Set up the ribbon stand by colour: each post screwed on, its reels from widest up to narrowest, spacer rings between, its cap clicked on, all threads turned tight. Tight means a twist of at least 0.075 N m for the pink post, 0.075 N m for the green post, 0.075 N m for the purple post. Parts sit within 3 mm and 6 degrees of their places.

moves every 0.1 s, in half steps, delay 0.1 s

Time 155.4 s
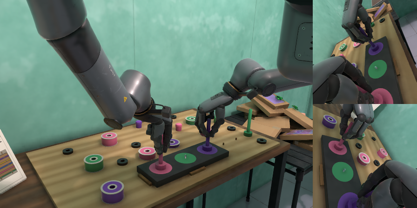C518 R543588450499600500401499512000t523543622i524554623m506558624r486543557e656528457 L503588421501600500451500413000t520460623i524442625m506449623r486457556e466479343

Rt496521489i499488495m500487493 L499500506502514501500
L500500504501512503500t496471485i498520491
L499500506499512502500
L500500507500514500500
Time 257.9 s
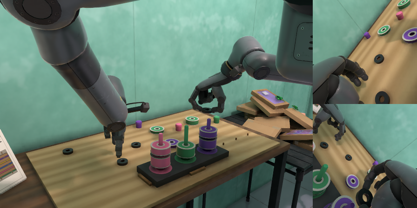C518 R541572455500600500416500553015t517524607i526567609m506545564r486543557e651538447 L471594437500600500517500401067t517495624i527411625m506412625r487460567e467490344

hold
hold
Lt500502500i500498500m500505499
Lt500507500i501492501m500519490
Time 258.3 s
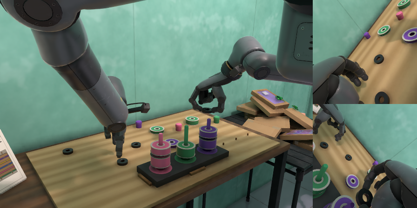C518 R541572455500600500416500553015t517524607i526567609m506545564r486543557e651538447 L471594437500600500517500401067t517495624i527411625m506412625r487460567e467490344

Lt500513499i501487500m500539471
Lt500515498i501487498m500537457
Lt500511498m500522462
hold
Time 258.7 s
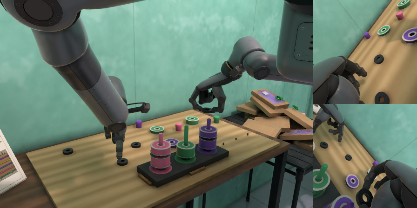C518 R541572455500600500416500553015t517524607i526567609m506545564r486543557e651538447 L471594437500600500517500401067t517507623i529398625m506450597r487460567e467490344

Lm500501492
hold
hold
R502504492 L500502500t500497501i500501500
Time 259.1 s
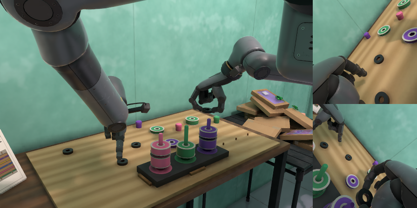C518 R541572455500600500416500553015t517524607i526567609m506545564r486543557e651538447 L471594437500600500517500401069t517513622i529399625m506456575r487460567e467490344

R505510484 Lt500492502i499506500
R506512482 L502504501t500489502i499509500
R506512485 L502504501t500488501i499508499
R505512491 L502506501t500489497i499508494
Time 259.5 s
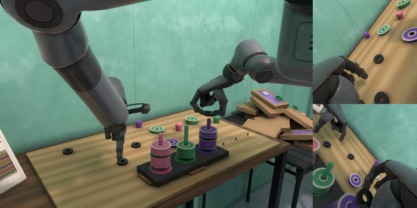C518 R542574452500600500415500553015t517524607i526567609m506545564r486543557e652539446 L472594437500600500517500401055t517504624i528408626m506456575r487460567e467491344

R502512497 L502506501t500490492i499509488
R500512500 L502506501t500489486i499511484
R499514502 L502506501t500489487i499509489
R499514502 L502508501t500498499i500501500
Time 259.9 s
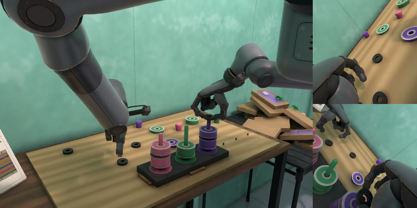C518 R542577452500600500416500554015t517524607i526567609m506545564r486543557e652539444 L472596437500600500517500401033t517489614i527422611m506456575r487460567e467492344

R500516500 L501508503t500496499i500503499m500500498r500500498
R500524500 L501508503t500497497i500501499m500501500r500500501
R500532500 L502510501t500499498i500501498r500500501
R500528500 L503510499t501495496i500504497m500500498r500500498
